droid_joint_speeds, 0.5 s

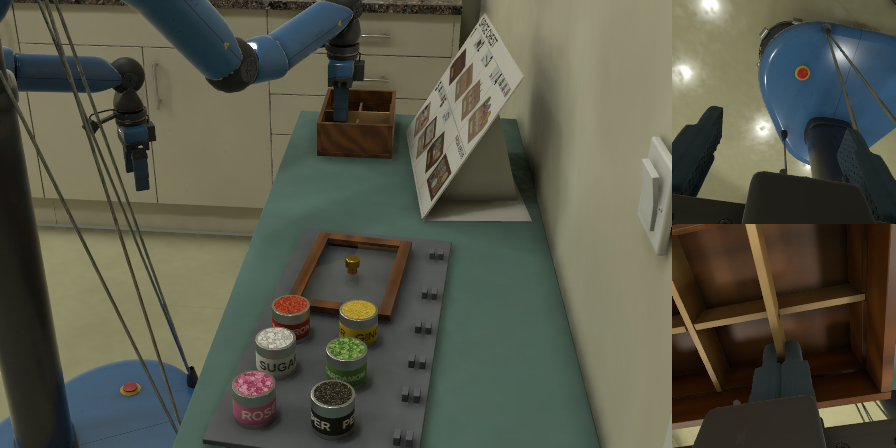R joints -28 35 69 1 -105 57, 570 44 915, -1 1 -100, -49 -87 0, 4. L joints 0 -44 125 0 -81 0, 165 216 773, 0 0 -100, 0 -100 0, 94. Torso joints 708. Base. Camera -123 -1515 1542, 36 81 -46, 92 -40 1

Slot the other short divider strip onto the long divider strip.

[0.00, -0.01, -0.05, 0.00, 0.06, 0.00, 1.00, 0.00, 0.00, 0.00, 0.00, 0.00, 0.00, 0.00, 0.000, 0.000, 0.000, 0.000]
